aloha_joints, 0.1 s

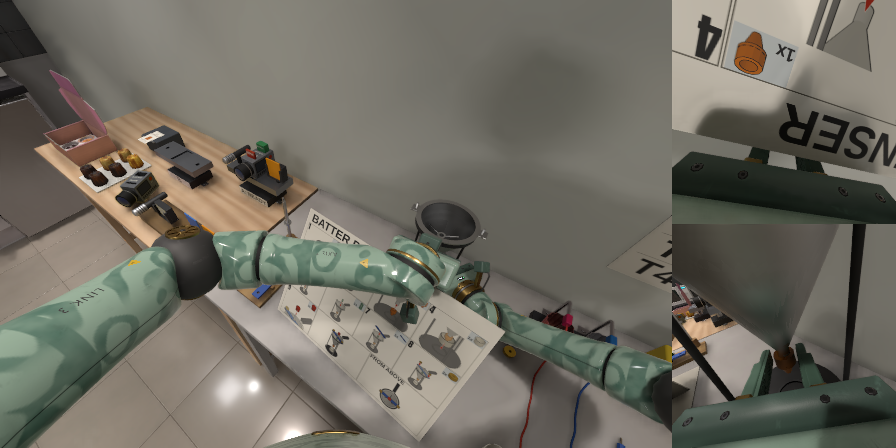R joints 29 42 -71 70 -94 -35 -10, 541 -262 936, 92 35 -16, 35 -94 1, 33. L joints 66 -4 -93 91 41 -80 -85, 433 -191 1092, 62 -44 -65, 56 83 -3, 28. Torso joints 499. Base. Head 0 47. Camera 104 -1 1536, 68 0 -73, -1 -100 0
[1.150, -0.071, -1.630, 1.590, 0.714, -1.392, -1.476, 0.25, 0.505, 0.734, -1.235, 1.215, -1.643, -0.618, -0.181, 0.30, 0.499, 0.000, 0.000, 0.000, -0.005, 0.821]

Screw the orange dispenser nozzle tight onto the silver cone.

[1.150, -0.071, -1.630, 1.589, 0.714, -1.391, -1.477, 0.25, 0.736, 0.741, -1.573, 0.992, -2.071, -0.811, 0.494, 0.24, 0.499, 0.000, 0.000, 0.000, -0.005, 0.821]
